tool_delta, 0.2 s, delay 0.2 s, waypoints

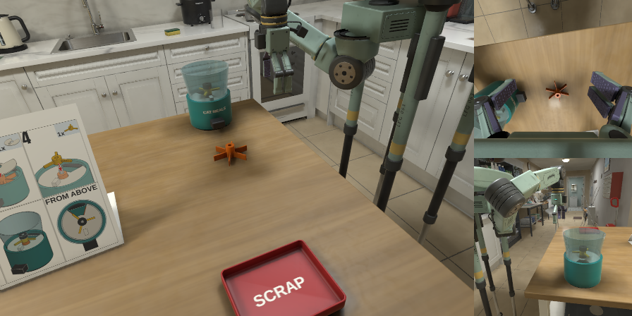R 79 292 773, 0 100 0, 22 0 -98, 120. Base. Camera 481, -4 56 83, 100 7 0

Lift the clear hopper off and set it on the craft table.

R500500500500500500500 B530567436
